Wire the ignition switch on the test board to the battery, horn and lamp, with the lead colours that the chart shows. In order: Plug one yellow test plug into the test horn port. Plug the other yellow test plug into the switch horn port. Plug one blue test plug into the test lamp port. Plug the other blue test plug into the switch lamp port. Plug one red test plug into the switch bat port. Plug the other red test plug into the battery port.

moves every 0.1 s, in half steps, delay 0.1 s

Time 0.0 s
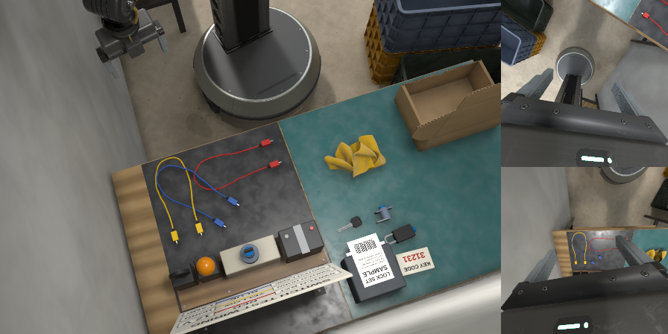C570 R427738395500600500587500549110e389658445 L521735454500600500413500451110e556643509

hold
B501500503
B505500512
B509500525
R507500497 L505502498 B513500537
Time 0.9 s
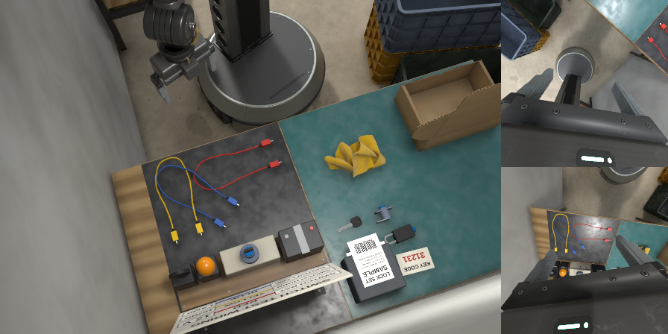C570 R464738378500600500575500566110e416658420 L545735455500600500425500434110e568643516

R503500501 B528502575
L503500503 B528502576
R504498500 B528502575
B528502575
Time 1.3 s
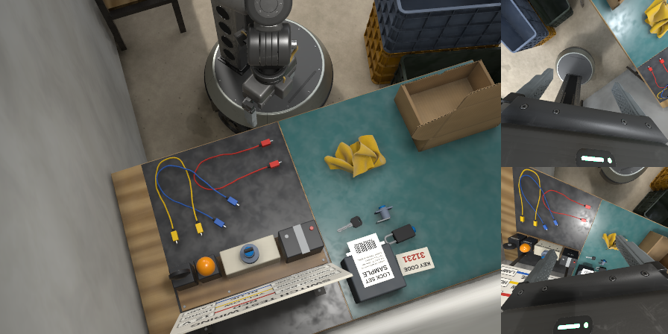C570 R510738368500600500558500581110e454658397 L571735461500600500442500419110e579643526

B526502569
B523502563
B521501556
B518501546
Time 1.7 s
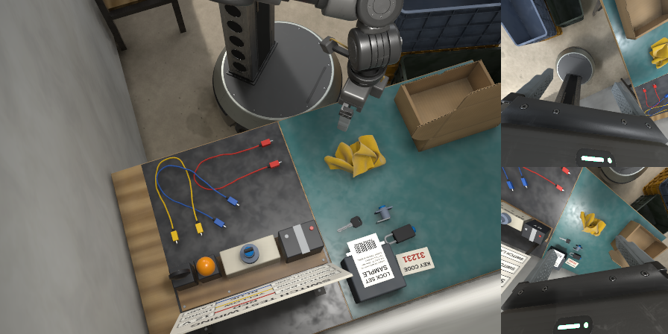C570 R550738368500600500541500591110e489658386 L591735471500600500459500409110e587643537

R496500500 B513501536
L497498499 B509501526
B505501513
R492498501 L495498498
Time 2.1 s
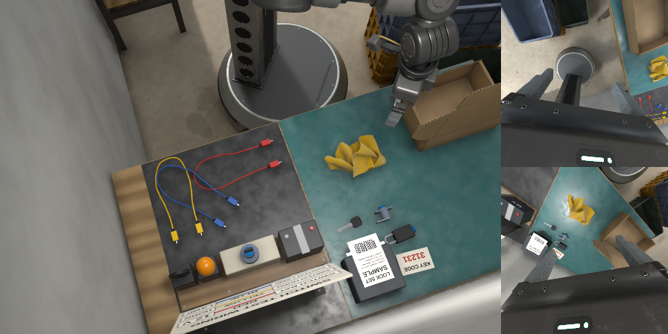C570 R566738370500600500533500594110e504658383 L599735477500600500466500406110e589643541

L495500498
hold
hold
hold
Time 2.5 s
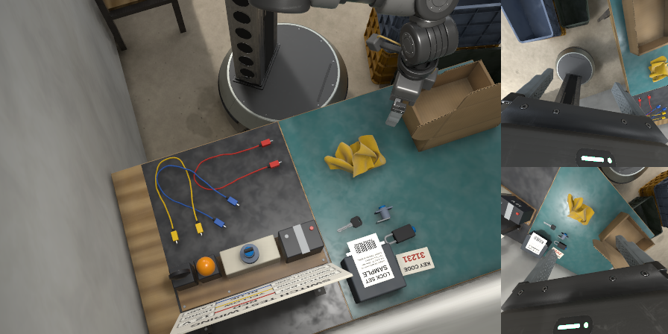C570 R565738370500600500534500594110e504658383 L598735476500600500466500406110e589643541

R485502496500496500497 B500500500
R463506490501494502492
R439512486502488504500
R423516480502484504489e447500508
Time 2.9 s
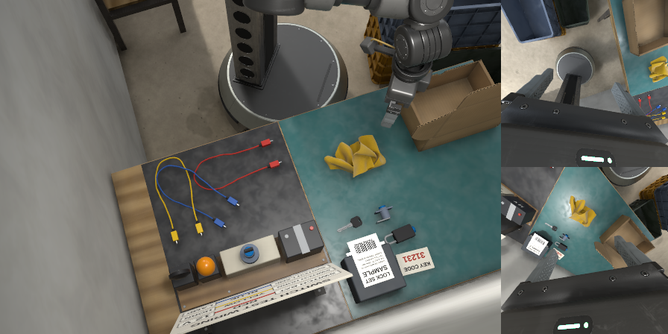C570 R559739368499600500529500596102e498659382 L599735476500600500466500406110e589643541

R408522475500478504500e437502511
R398524473501474506492e432506509
R394530473501468508500e437502515
R393532471500466509493e443500519
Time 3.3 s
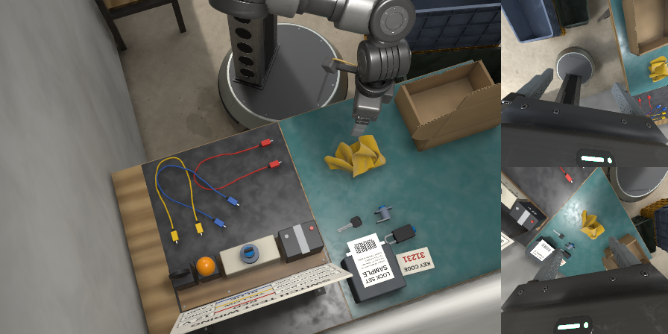C570 R539744363495600501512500599087e485660384 L599735476500600500466500406110e589643541

R393534471500464509500e446506516
R395534470499462512493
R397536471499462512500
R403536473498460510492
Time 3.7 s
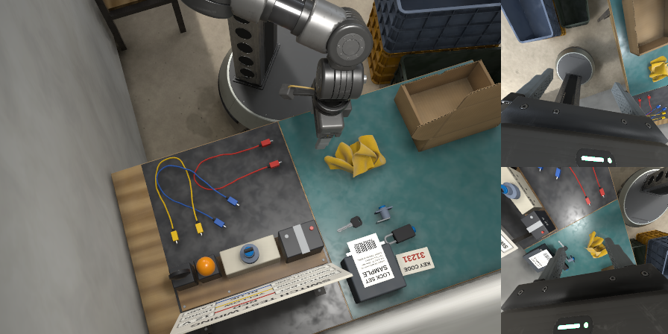C570 R518752357489599499486500599073e474662387 L599735476500600500466500406110e589643541

R410536475498462510500
R412536474496462511493
R416536474494462511500
R419536475493460510493
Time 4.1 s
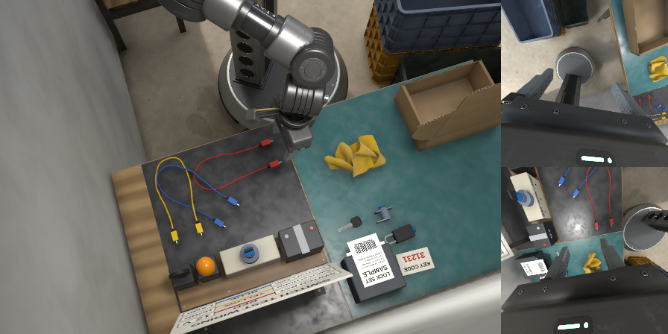C570 R500759352484599493460500592058e465666389 L599735476500600500466500406110e589643541

R421536476493460510500
R426536476495460509493
R426536476495462509500
R430538476493462508492
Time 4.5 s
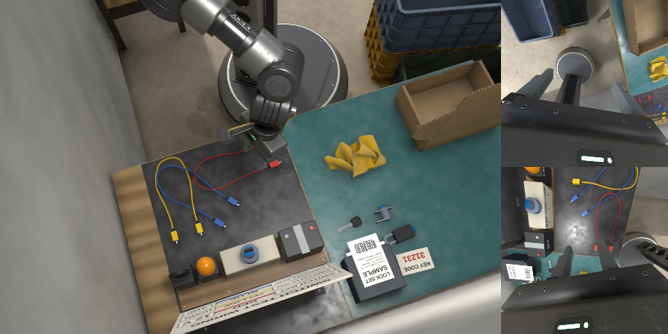C570 R485767347482597486436499577044e457669391 L599735476500600500466500406110e589643541

R431538478492462506500
R433538477492462506496
R433540477492460506500
R436540478492460506500
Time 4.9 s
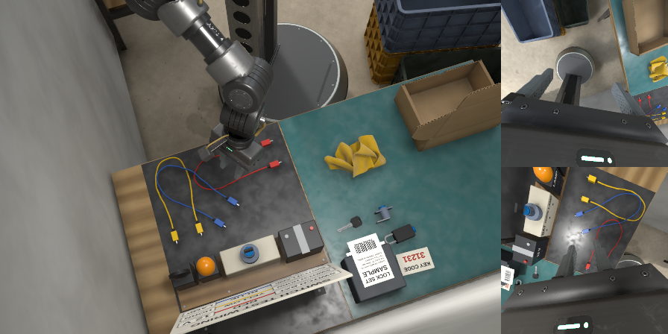C570 R471775342483595476418500557032e449674395 L599735476500600500466500406110e589643541

R438540479491462504500
R441540480491462504500
R441542480491462504500
R441542480490462502500
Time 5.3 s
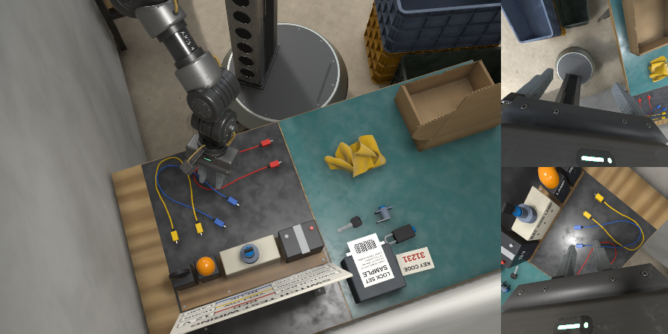C570 R459784338488593466406500533032e439680400 L599735476500600500466500406110e589643541

R441544480490460502500
R442546482490460502500
R444548481490460502500
R444548481489462500500
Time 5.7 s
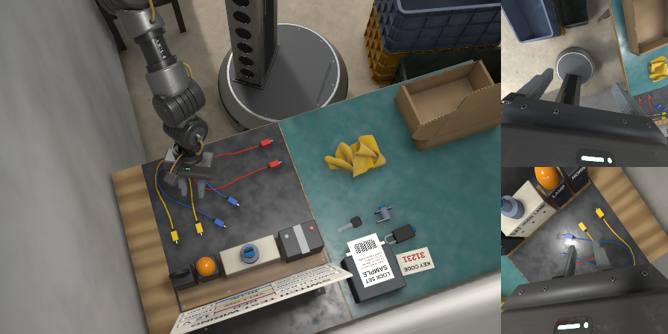C570 R447793334497591458400500506032e431689406 L599735476500600500466500406110e589643541

R444552481491462500500
R444556481491462500500
R451552484491466500500
R459544487493472499500
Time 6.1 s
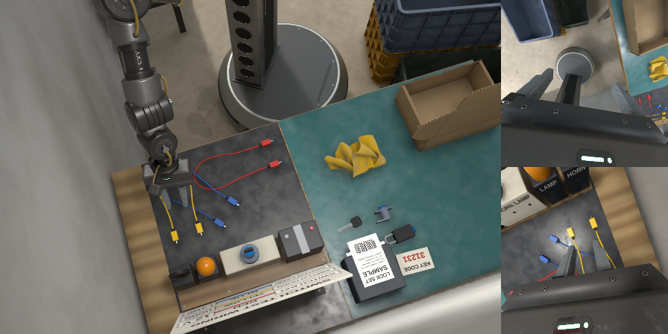C570 R436804330509588454402500480032e425700408 L599735476500600500466500406110e589643541

R467534491495480498500
R478526495496486500500
R488516497497492499500
R495508498
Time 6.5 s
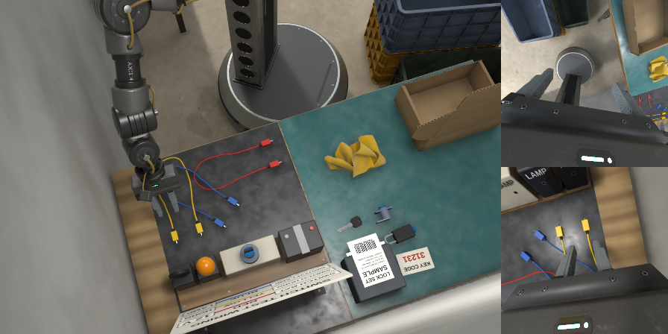C570 R431810328515587453405500469032e424707408 L599735476500600500466500406110e589643541

R497502499
hold
hold
R504508485
R508520468
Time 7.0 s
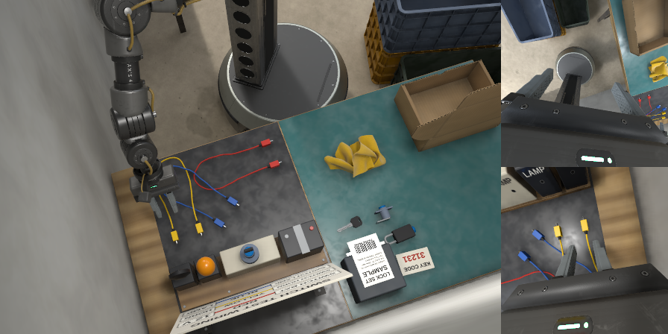C570 R431811328516587453405500469032e424708407 L599735476500600500466500406110e589643541

R512534453
R511544447498500501500
R511544456
R508538470
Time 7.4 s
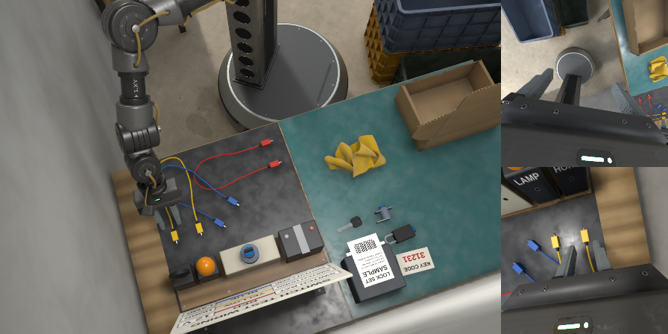C570 R433818319516586452405500469032e428717399 L599735476500600500466500406110e589643541

R504526485
R503516492
R500508496
R501504497
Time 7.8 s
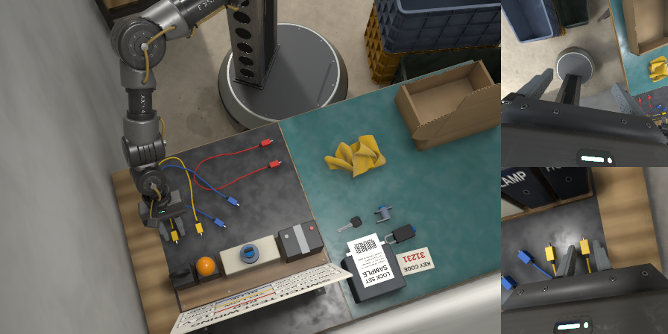C570 R434823315516586452405500469032e430721396 L599735476500600500466500406110e589643541

hold
hold
R501498502500500500468
hold
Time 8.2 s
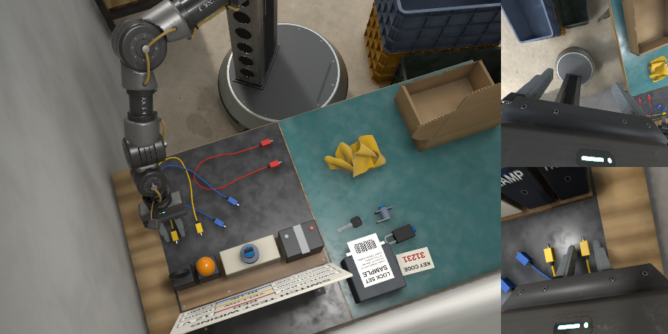C570 R434824315516586452405500469032e430721396 L599735476500600500466500406110e589643541

hold
hold
hold
hold
hold
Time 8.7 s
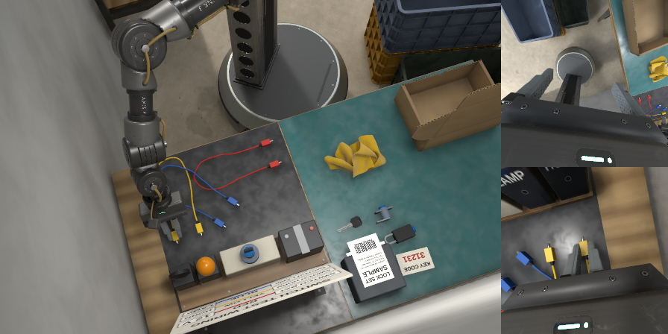C570 R434823315516586452405500469014e430721396 L599735476500600500466500406110e589643541

hold
R501486497
R502470495
R505452487e501470502
R507444477
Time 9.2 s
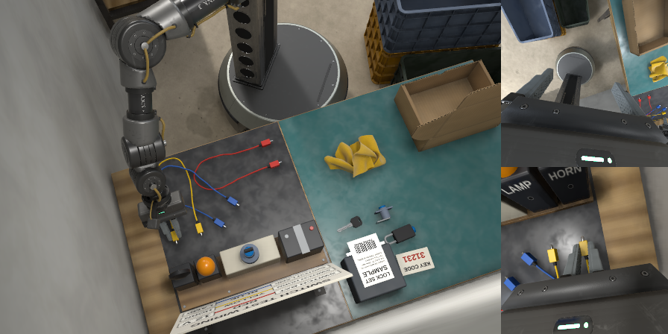C570 R434818314516586452405500469014e430718396 L599735476500600500466500406110e589643541

R512454462497500499500
R514472452
R514492457497500499500
R508502468
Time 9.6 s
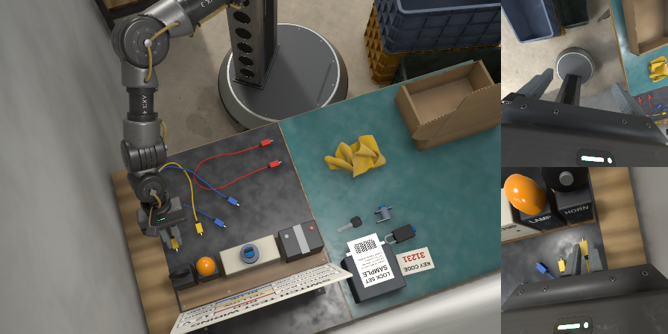C570 R437812306516586451405500469014e433716392 L599735476500600500466500406110e589643541

R505504482
R503502492
hold
hold
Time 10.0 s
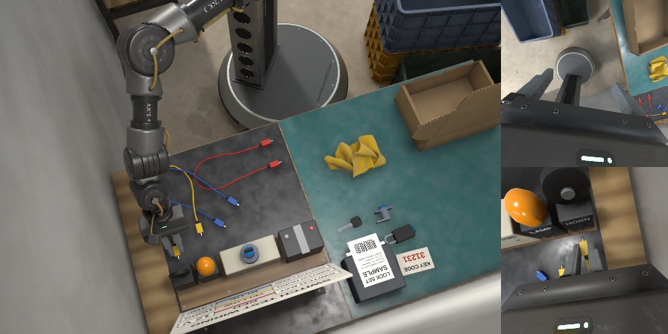C570 R437813303516585451405500469014e435717390 L599735476500600500466500406110e589643541

hold
R503500492
R506500484
R509498481
R507498482
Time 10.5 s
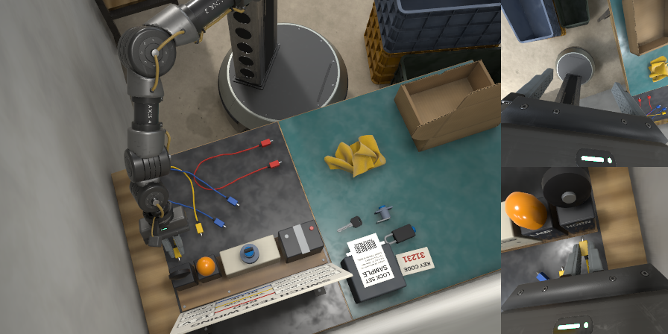C570 R438813301516585451405500469014e436718388 L599735476500600500466500406110e589643541

R506500484
R504500485
R504498485
R509500481
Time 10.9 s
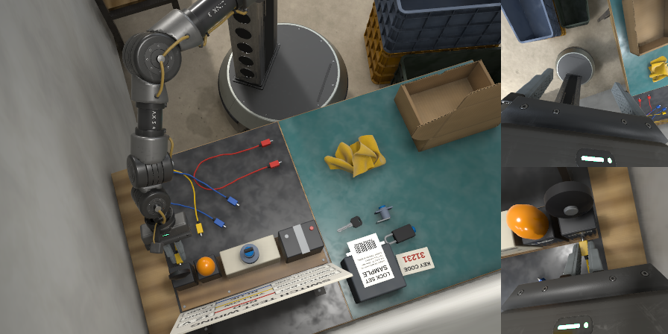C570 R439813298516586451405500469014e438719386 L599735476500600500466500406110e589643541

R508500479
R508500479
hold
hold
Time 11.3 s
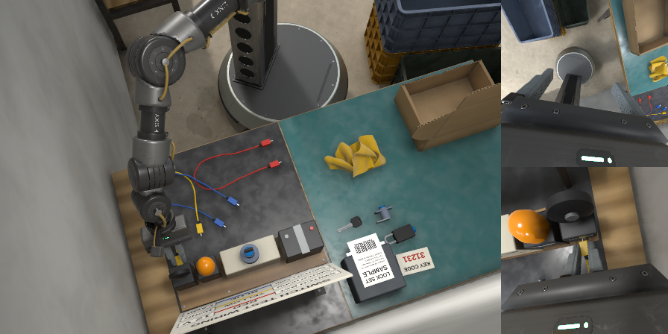C570 R440813296516586452405500469014e440720384 L599735477500600500466500406110e589643541

R503500497
R502500504
R500500504
hold
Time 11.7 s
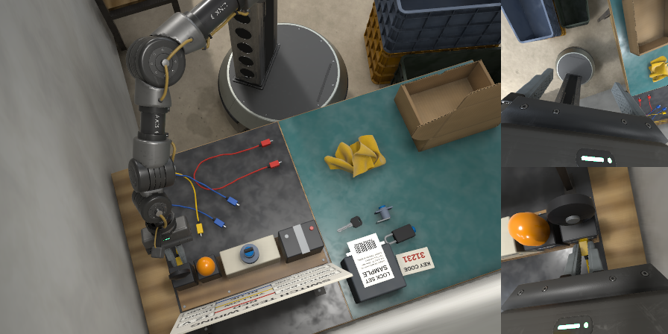C570 R440813296516585450405500469014e439719385 L599735476500600500466500406110e589643541

hold
R502500504500500500518
hold
hold
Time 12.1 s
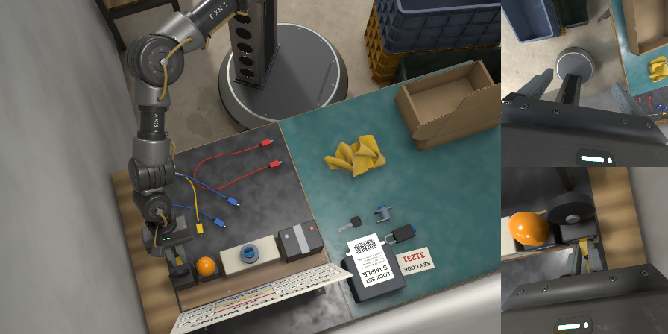C570 R440813296516585450405500469019e439720385 L599735476500600500466500406110e589643541

R502498504
hold
R499488507
R500476515
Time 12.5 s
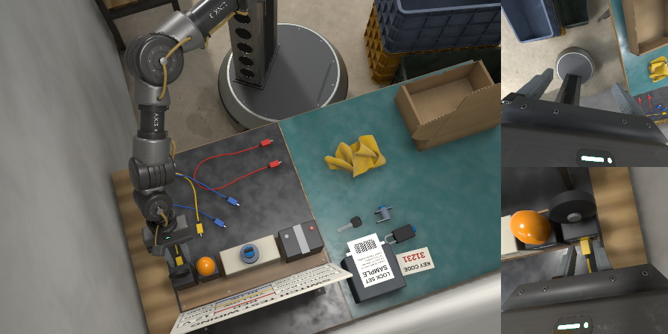C570 R440812297516585450405500469032e439719386 L599735476500600500466500406110e589643541

R503466531500502500500
R509460551502504499500
R516464570502506499500
R522474584502506499500e462454561
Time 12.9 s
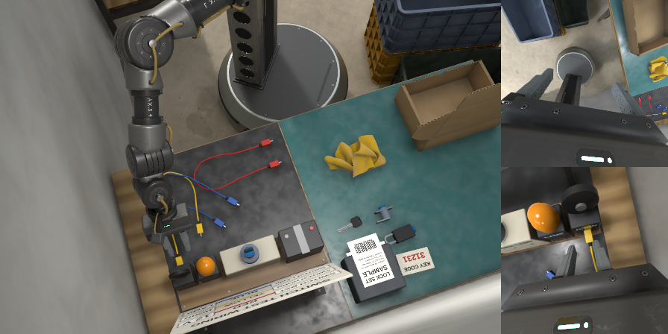C570 R441805306514586450404500472032e433709393 L599735476500600500466500406110e589643541

R527488591502506499500e462466563
R528500593503508501500e467474559
R526512583503508501500
R521516567
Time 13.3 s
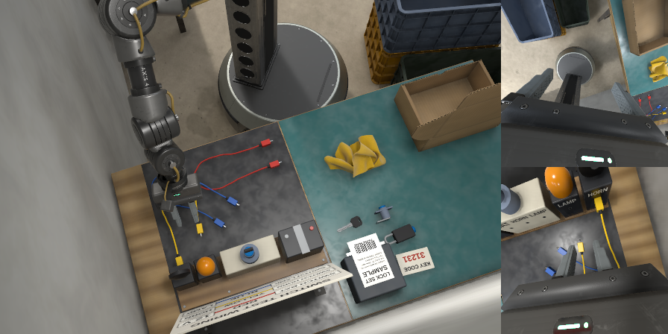C570 R447804324511586451403499477032e426703405 L599735476500600500466500406110e589643541

R516518550502504499500
R510518533
R506514519
R502508510
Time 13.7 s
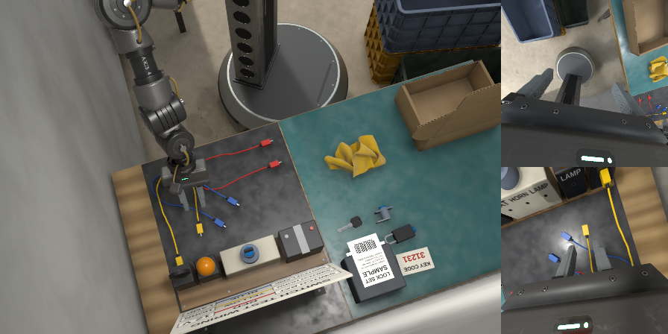C570 R449808332510586451402500479032e425704408 L599735476500600500466500406110e589643541

hold
hold
hold
R502512486
R502528471503500501500
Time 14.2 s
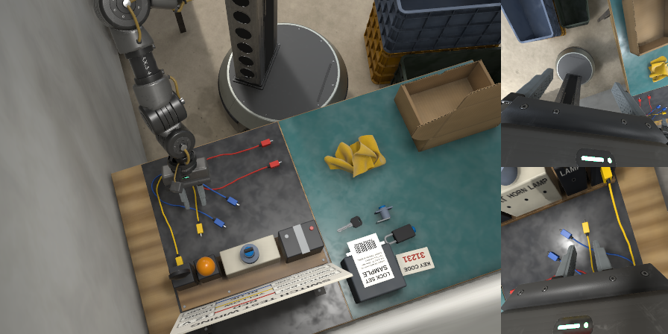C570 R449808332511587451402500479032e425705407 L599735476500600500466500406110e589643541

R504546455504502500500
R504556450
R505552458503502501500
R502540471
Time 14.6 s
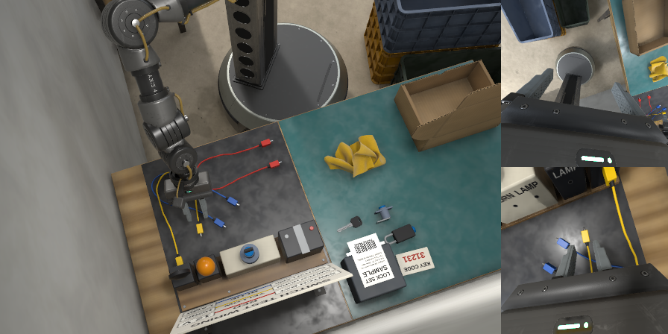C570 R450818323510588453402501480032e429713398 L599735476500600500466500406110e589643541

R502528484
R501518493
R503510497
hold
